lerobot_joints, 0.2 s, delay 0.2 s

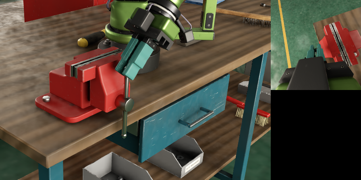R joints 0 6 19 138 -80 51 111, 339 -30 900, 39 -51 -77, -80 -61 0, 12. Camera 1153 -93 1246, -90 9 -43, 8 100 5
{"j1.pos": 0.3, "j2.pos": 6.4, "j3.pos": 18.6, "j4.pos": 137.6, "j5.pos": -79.9, "j6.pos": 50.6, "j7.pos": 111.0, "grip.pos": 13}

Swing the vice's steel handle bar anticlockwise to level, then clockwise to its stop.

{"j1.pos": 2.5, "j2.pos": 9.8, "j3.pos": 17.2, "j4.pos": 132.3, "j5.pos": -74.9, "j6.pos": 52.4, "j7.pos": 102.2, "grip.pos": 1}
